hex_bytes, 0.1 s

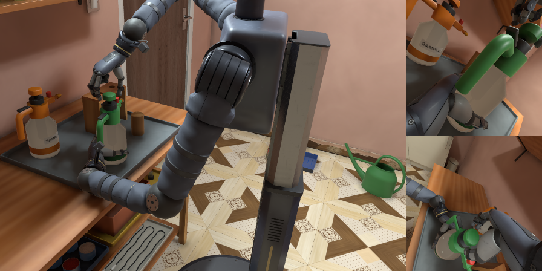R -279 484 1106, -1 100 1, -83 0 -56, 52, tips 15 13 124, 24 80 126, 6 80 125, -10 40 66, -21 39 60. L -271 681 1109, 55 21 81, 80 15 -58, 95, tips 15 3 125, 21 -111 119, 4 -102 127, -13 -103 123, -28 -105 101. Base. Camera 1558, 3 49 87, 100 -6 0

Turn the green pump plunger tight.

8008008007F28046F673E8008008008008008008008008008008008008008008008008008008008008002B6800800800800800800800800800800800800800800800800800800
